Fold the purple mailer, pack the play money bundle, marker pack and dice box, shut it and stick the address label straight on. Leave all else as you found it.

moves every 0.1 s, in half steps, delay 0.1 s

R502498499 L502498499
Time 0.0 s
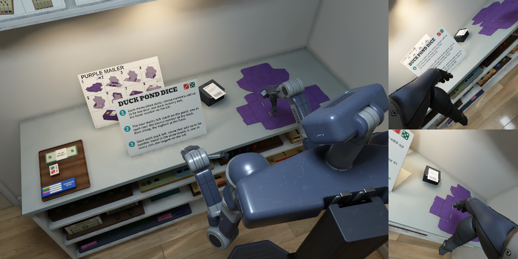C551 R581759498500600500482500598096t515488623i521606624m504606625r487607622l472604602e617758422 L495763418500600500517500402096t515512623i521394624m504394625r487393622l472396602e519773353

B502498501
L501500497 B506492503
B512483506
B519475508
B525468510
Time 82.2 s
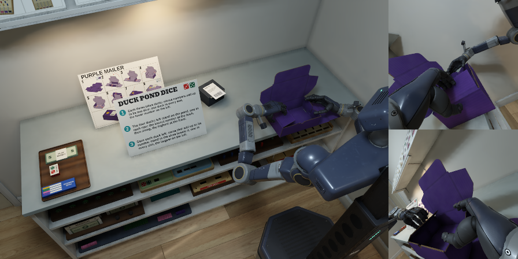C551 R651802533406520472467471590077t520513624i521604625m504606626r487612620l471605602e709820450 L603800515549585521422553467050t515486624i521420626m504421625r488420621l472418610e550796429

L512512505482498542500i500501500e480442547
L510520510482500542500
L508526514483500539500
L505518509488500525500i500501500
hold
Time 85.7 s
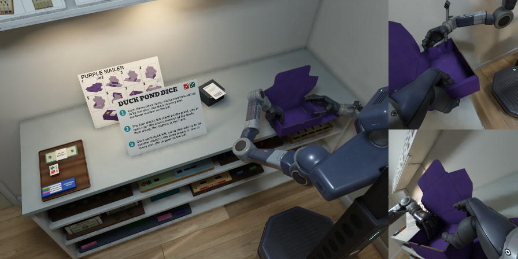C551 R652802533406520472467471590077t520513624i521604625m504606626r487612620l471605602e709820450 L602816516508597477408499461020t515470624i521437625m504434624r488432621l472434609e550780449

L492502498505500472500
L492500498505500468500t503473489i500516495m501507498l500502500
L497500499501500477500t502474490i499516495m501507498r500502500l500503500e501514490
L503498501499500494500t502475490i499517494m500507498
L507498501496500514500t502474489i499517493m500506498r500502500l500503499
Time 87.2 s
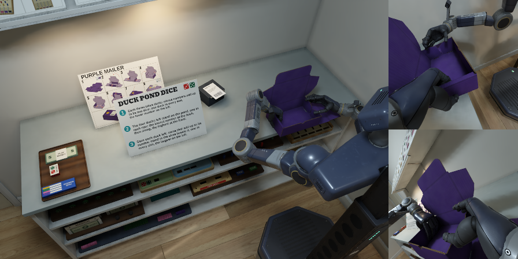C551 R651800534406520472467472590069t516514625i521596627m504599626r487601621l472600604e709821451 L602817516511596475408500460004t515462623i519444624m504442624r488440621l473440609e550780448

R488464475505506479500i500493499m500488500r500487500l500490503e503500494 Lr500502499
R480478459508510464500i500491499m500488500r500487500l500489502
R474486448509512454500i500490499m500495499r500494500
R475488445509514450500i500495500m500495500r500496500l500495500
R473490446511514449500t500503500i500499500m500499500
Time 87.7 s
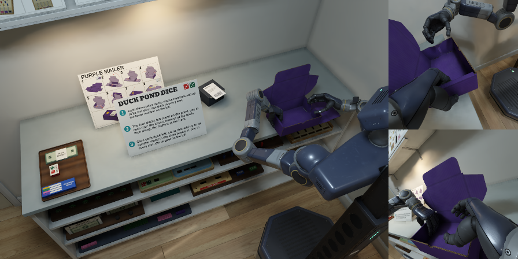C551 R648793526413545480467476591053t515514624i521582625m504582625r487582621l472584609e709821448 L602817516511596475408500461004t514462623i519444624m504442624r487440620l473440609e550780448

R473492446511514449500t501516498i500494500m500495500
R469492448511514449500t500502500i500498500m500499500
R463494450511514450500t500495500i500501500
R451498456511514453500i500502500
R432504467510516456500i500501500 Lt504474488l499502500
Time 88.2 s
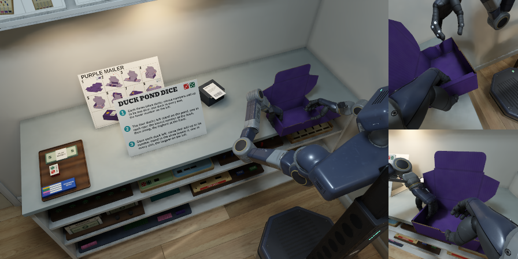C551 R640793512442582496469483594045t515519624i521578625m504579625r487580621l472582609e711819457 L602817516511596475408500461004t514462623i519444624m504442624r487440620l472440609e550780449

R413506475511514458500e443430657
R402508476510514460500e398420638
R405508477509514463500 Ll500503499
R426504477507510471500e396440555
R446502480505504479500e434428554
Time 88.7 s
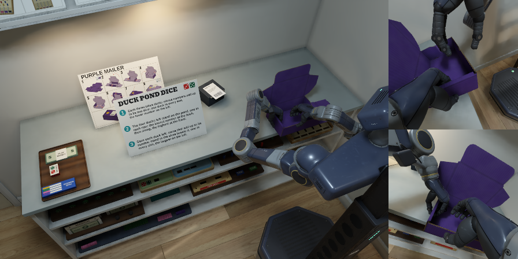C551 R619795506479597510476485596050t515515624i521579625m504579625r487580621l472582609e692801492 L602817516511596474408500461004t514462623i519444624m504442624r487441620l472441609e550780449

R455504484505504484500e458386578
R460506490504506482500e459370571
R472504495502506487500e466410537
R489500497502502495500e486464512
hold
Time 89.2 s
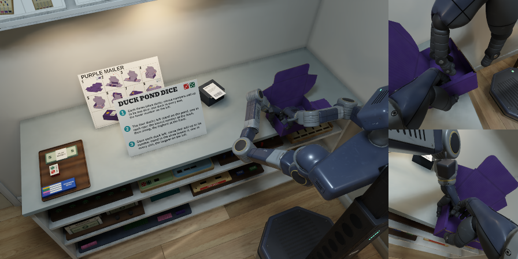C551 R607797502496599515479485597050t515515624i521579625m504579625r487580621l472582609e677775507 L602817516511596474408500461004t515462623i519444624m504442624r488441620l471442609e550780448

hold
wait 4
Lt503474488l501502500
hold
hold
R507514501500496500500
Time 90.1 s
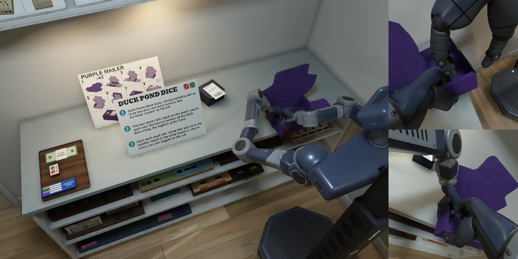C551 R607797502497599515479484597050t515515624i521579625m504579625r487580621l472582609e677774507 L602817516511596475408500461004t514462623i519443624m504442624r488441620l472442609e550780448

R511528503500494500500
R511526503500496500500
R505518502
R504516500
R504520500
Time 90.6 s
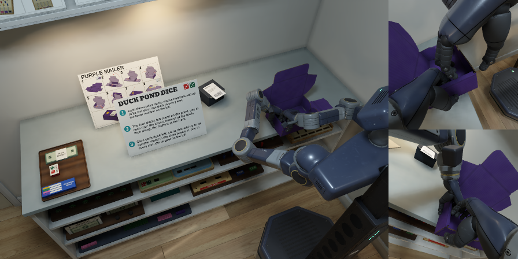C551 R608802503496599516476484596049t515515624i521578625m504579625r487580621l472582609e681777507 L602817516511596475408500461004t514462623i519443624m504442624r488441620l472442609e550780448

R506526499
R507530501 Lt502475488i501516493l502503499
R505530502i500500501
R504528500493500495500
R504528500i500501502 Lt502475489i499515494
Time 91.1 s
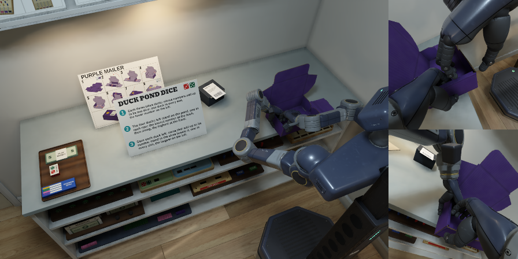C551 R609802503494598518476481595050t515515624i521579624m504579625r487580621l472582609e683778507 L602817516511596475408500460004t514461623i522443625m504442624r488441620l472442609e550780449

hold
Lt501480492i499512495m500504498l501502499
Lt500492497i499505498m500502499r500501500l500501500
Lt500501500i500500499m500499500r500499500l500499500
Ri499501502 Lt500502500i500498500m500498500r500498500l500498500
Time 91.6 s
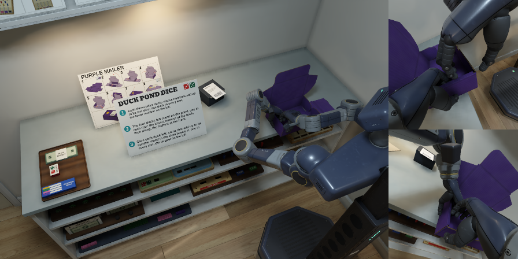C551 R609802503493598518476480595050t515514624i521579625m504579625r487580621l472582609e684779507 L602817516511596475408500460005t514462623i522443625m504441624r487441620l472441609e550780449

Lt500502500i500498500m500498500r500497500l500498500
Lr500499500l500498500
Lm500501500r500501500
hold
Ri500501500
hold
R504528503
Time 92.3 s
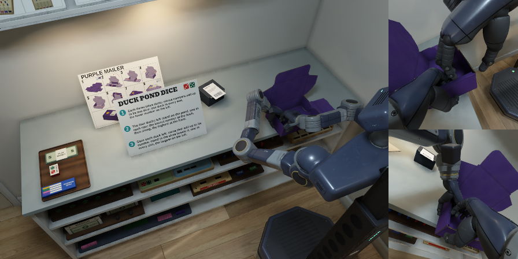C551 R609802503493598519476480595050t515514624i521579626m504579625r487580621l472582609e684779507 L602817515511596475408500460009t514465623i522440625m504440624r487440620l472438609e550780449

R500514500
R497498499
R503474496e488480507 L495500498
R517454493496500497500e497474511 L488498495
R544454492499492503500e536488512 L474496487501502502500
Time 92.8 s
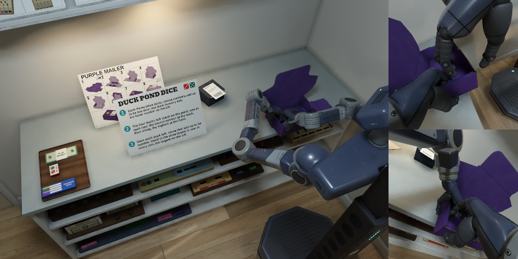C551 R609799503496599515476484596050t515514624i521580626m504579625r487580621l472582609e682777507 L601817516511596474408500460010t514465623i522440625m504440624r487440620l472438609e550780448

R570468498502486508500i500499499e584504511 L462496480503502501500
R590482505502480512500e628518500 L454498479503502501500
R598492508503476514500e660528480 L454500482
R595496507503476514500e669532455 L455500484501502502500
R585498506503480514500e658542427 L456498483503502501500m500501499
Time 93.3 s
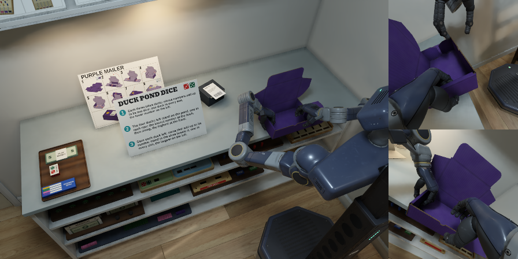C551 R630793504483597516462479590050t515514624i521579625m504579625r487580621l472582609e707778508 L589817512510597476408500462010t514465623i522440625m504440624r487440620l472438609e546781443

R558498502503486510500e612536429 L455498481
R525498500 L453498480501502502500
L463500486501502502500
L481500494
Lm501500500
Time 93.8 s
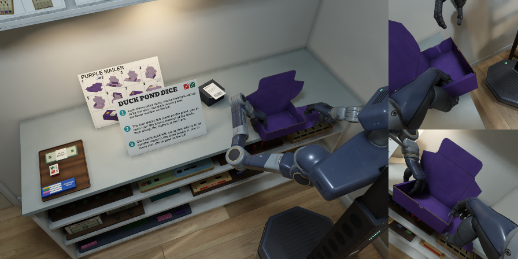C551 R639792505476596516456475586050t515514624i521579625m504579625r487580621l472582609e731785495 L578817508509597477407500463010t514465623i522440625m504440624r487439620l472438609e542780438

hold
hold
R501498497 Lt501499499
R505496504501496502500 L501500497t501506500i500494500m499495500r500495500l500492500
R518488533503484510500e556534435 Lt501518501i500485501m499485501r500489501l500483500
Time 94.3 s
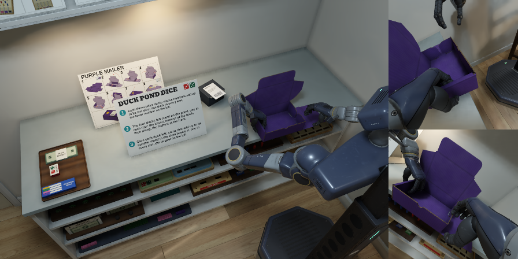C551 R639792505476596516455475586050t515514624i521579625m504579625r487580621l472582609e730785496 L578817508509597477407500463010t515465623i522440625m505440624r487439620l472438609e542780438

R534480561505470518500e587540393 Lt500520501i500483500m500485501r500484501
R545472578507462521500e592516393 Lt500514501m500487501l501489500
R548468583509462525500e573492417 Li499494500r500492500
R538472566509472520500
R521482539505486513500
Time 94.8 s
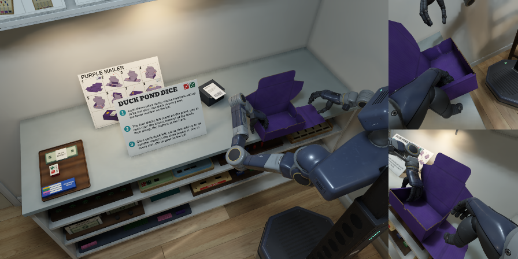C551 R648786523457590511438462569050t515514624i521579625m504579625r487580621l472582609e749788475 L578817508509597477407500463050t515486624i521421625m504421625r487422621l473419610e542780438

R509492516501494506500 L499482498r500499500
R504498503501498502500 L501462497503500501500e491480505
L502444499511500503500e485476497
L500434500520498507500e482478487
L501432502529498511500
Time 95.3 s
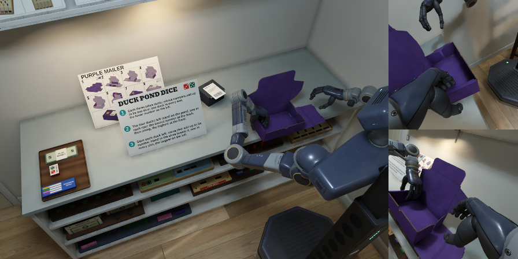C551 R650784526453588511436458565050t515514624i521579625m504579625r487580621l472582609e752788472 L578808508507598483407500463050t515486624i521420625m504421625r487420621l473419610e540777438

L508438502532500512500
L526458506534500511500
L547478511535500510500
L560494513534502509500
L560506513532502508500
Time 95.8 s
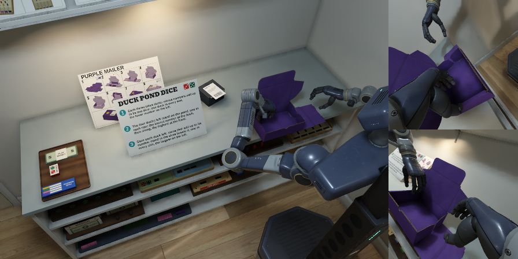C551 R650784526453588511437458565050t515514624i521579625m504579625r487580621l472582609e752788471 L583796511497599511407501463050t515486624i521420625m504421625r487420621l473419610e537777433

L542528509521500505500e510528490
L519554506510500501500e509530484
R506504494504500500500 L503570505
R516512491510500501500 L497574504
R537524484520500503500 L498564501
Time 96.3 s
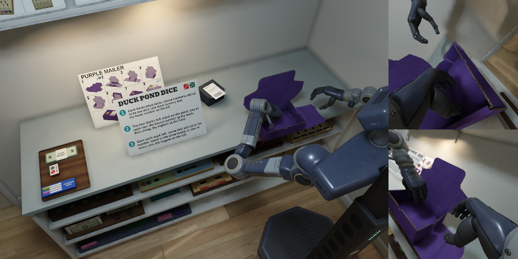C551 R651785526453587513437457564050t515514624i521579625m504579625r487580621l472582609e752788470 L592809515493596527407504464050t515486624i521420625m504421625r487420621l473419610e540785430

R555536476530502504500e504550370 L499552498
R549530477525502504500e502532383 L501530497
R531518485517500502500e503508427 L499514498497500499500
R513512491512498500500e537458468 L498506501495500498500
R511514492510498501500e580388492 L498506501495500498500
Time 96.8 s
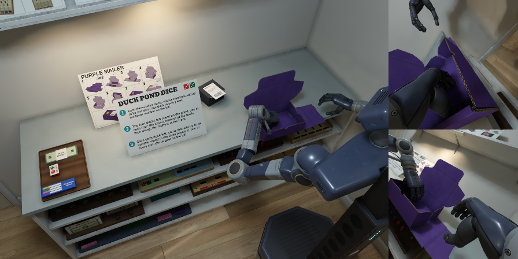C551 R661792522451581531439443555050t515514624i521579625m504579625r487580621l472582609e753797444 L592818515494596526407504464050t515486624i521420625m504421625r487420621l473419610e543791427

R520516491508500502500e585354501 L498508501495500498500
R523516492508502502500e554386495 L498510501495500498500
R519514494510502501500e525432491 L498512501496500497500
R500500500501500502500 L502500499500500500500t500501501
hold
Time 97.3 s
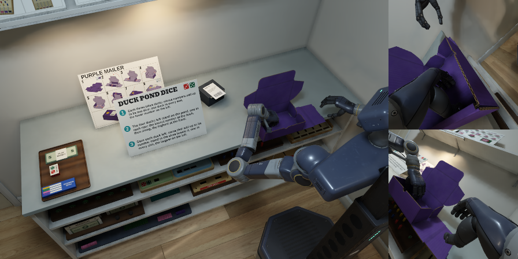C551 R663794521450579534439439551050t515514624i521579625m504579625r487580621l472582609e766775443 L592818515494597522407503463049t515485624i521420625m504421625r487420621l473419610e543789429

Lt500501501
L499500498502500499500
hold
hold
L502502499 B500502500
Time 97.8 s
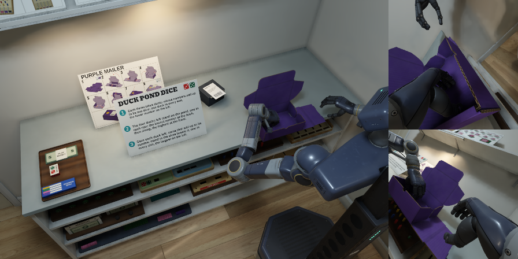C551 R664794521449579534440439551050t515514624i521579625m504579625r487580621l472582609e766776442 L592818515494597523407503463050t515486625i521421625m504421625r487420621l473419610e543790429

L507502501t500500499 B500505500
R499498498 L513502502 B500507500
L515500503 B501510499
L521500505t500499500 B501512499
L523500505 B501513499
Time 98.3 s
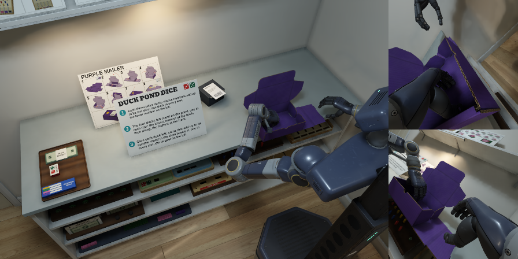C551 R661794520449579535440439551050t515514624i521579625m504579625r487580621l472582609e764776441 L592818515494597522407503463051t515486624i521421625m504421625r487420621l473419610e541790429

L525500504 B501514499
L526500506 B501515498
L524500507 B501514498
L522500506 B501513499
L521500505 B500511499
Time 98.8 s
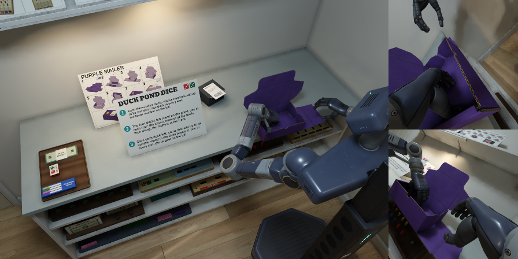C551 R654794518450579535440439552050t515514624i521579625m504579625r487580621l472582609e757776439 L592818515494597522407503464050t515486624i521421625m504421625r487420621l473419610e536789432

L518500504 B500509499
L513500502 B501507499
L508500502t500499500 B501505500
L503500501
hold
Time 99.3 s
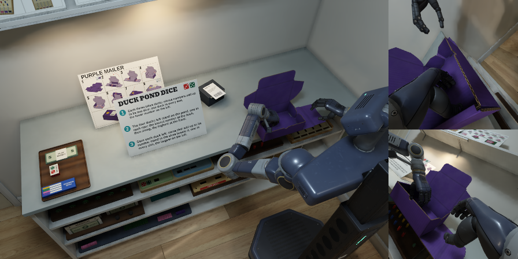C551 R650794517450579535440439552050t515514624i521579625m504579625r487580621l472582609e752776437 L592818515494597522407503464050t515486624i521421625m504421625r487420621l473419610e533789433

hold
Re503492505 L502498499
Re513464516
Re519438526 L499498498
Re517434527
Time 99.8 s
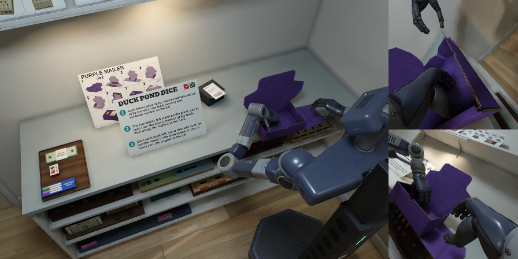C551 R650794517450579535440439552050t515514624i521579625m504579625r487580621l472582609e753772438 L592818516494597523407503464050t515485624i521421625m504421625r487420621l473419610e533789433

Re512442525
Re509454520
Re504468516
Re501478513
R504500500 L499500498
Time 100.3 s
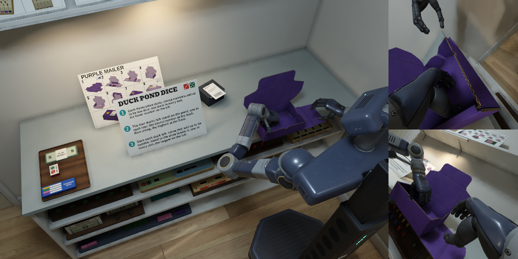C551 R650794517450579535440439552050t515514624i521579625m504579625r487580621l472582609e756758444 L592818516494597523407503464050t515485624i521421625m504421625r487420621l473419610e533789433

R528504505504502500500e505418513 L497504499
R554506511506502499500e495380516 L497510499
R566510512507500501500e490388510 L496514500496500497500t500501500
R561528512507500501500 L494514501484500493500
R553544514 L492514507474500489500
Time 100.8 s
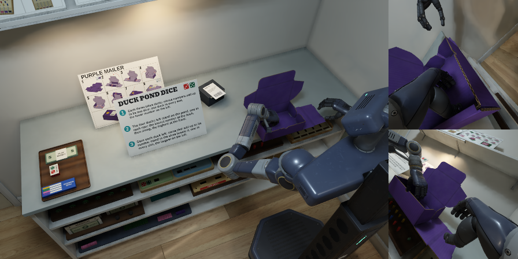C551 R660796519450578538440437550050t515514624i521579625m504579625r487580621l472582609e756736447 L592818515495597522407503464049t514485624i521421625m504421625r487420621l473419610e533789433

R530548509502500499500 L495514507468502488500t502502501
R508544502 L495514507465502487500
R499526498 L496514505465500485500t501503501
L496514502469500485500
L496514497481502490500
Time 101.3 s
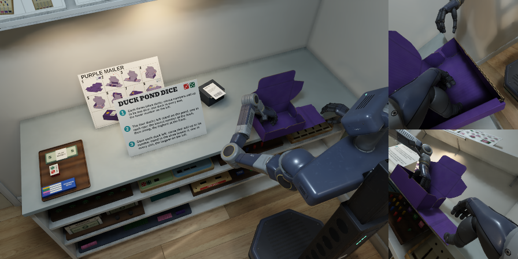C551 R668807521450577540440436548050t515514624i521579625m504579625r487580621l472582609e756739449 L592818517506599490407502463049t515485624i521421625m504421625r487420621l473419610e537784444

L497514495
Lm500499501
Lt500503501
hold
Lm501498501
R497498499 Lt500504500m501498501
R495498498
hold
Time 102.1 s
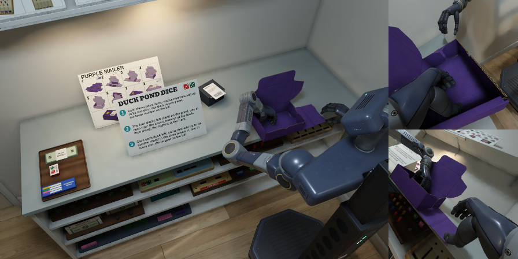C551 R668806521450577540440436548050t515514624i521579625m504579625r487580621l472582609e756738448 L592818517508599486407502464049t515485625i521421625m504421625r487420621l473419610e539782446

hold
hold
Re502510495
Re506528478 Lt500505501m500497502
Re505542472
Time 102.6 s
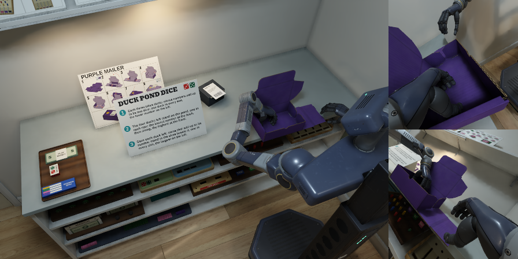C551 R667806521450577540440436548050t515514624i521579625m504579625r487580621l472582609e756739448 L592818517508599486407503464049t515485624i521421625m504421625r487420621l473419610e539782446

Re506540469 Lt500505500
Re503538473 Le504508498
Re499538478
Re498534480 Lm500496501
Re498532480
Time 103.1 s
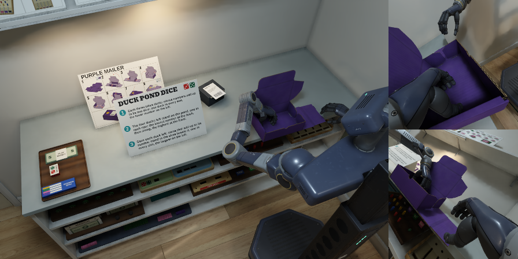C551 R667806521450577540440436548050t515514624i521579625m504579625r487580621l472582609e758750440 L592818517509599486407503464049t515486624i521421625m504422625r487420621l473419610e539783446

Re498528483
R498510501 Lm500496501
R499536503 Lm500495501
R497554504501498502500
R497556504
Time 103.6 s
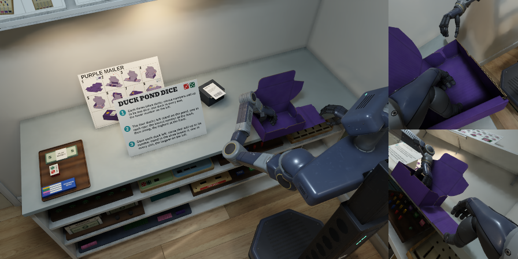C551 R667811521450577540440436548050t515514624i521579625m504579625r487580621l472582609e757758437 L591818517509599486407503464049t515485624i521421625m504421625r487420621l473419610e539782446

R495544512 Lt500506501
R490520524 Lm500495502
R487498530501498497500
R489482529501496497500 Lt500506500
R488462520498490496500
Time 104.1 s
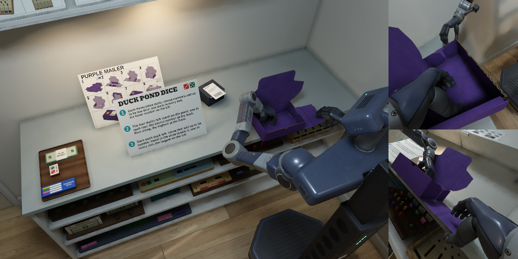C551 R665818527449577539439436547050t515514624i521579625m504579625r487580621l472582609e755766442 L592818517508599486407503464050t515485625i521421625m504421625r487420621l473419610e539782446

R485438506497482495500
R478424494496476493500
R468420488496476493500t499501501
R459426484497474495500e481414545
R453434480498470496500e477428542
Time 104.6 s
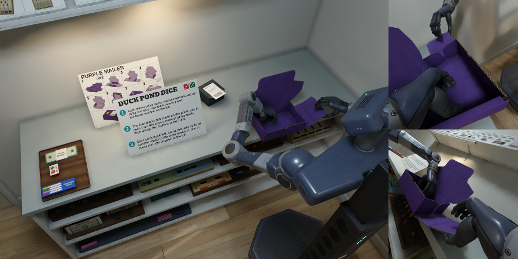C551 R660803527448580529429440538052t515513624i521579625m504579625r487580621l472582609e755743456 L592818517509599486407503464050t515486624i521421625m504421625r487420621l473419610e539782446

R447442479498466496500t500503500e471436548
R445452478499464498500e471450548
R444462476500464500500t501504499e473478547
R440468474500466500500e472498549
R434474472500470500500e476508547 Lm500495502
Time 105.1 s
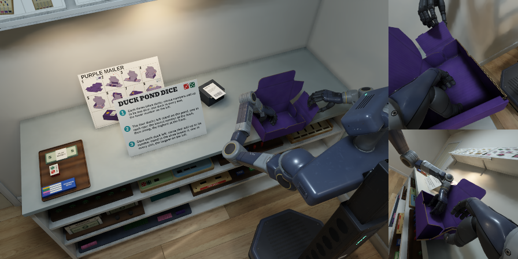C551 R645788520443582508419443512050t514514624i521579625m504579625r487580621l472582609e748728468 L592818517509599486407503464050t515486624i521421625m504421625r487420621l473419610e539783446

R429482471500478500500e475508546
R438490475500488500500
R467496486
R491498496 Lm500494501
hold
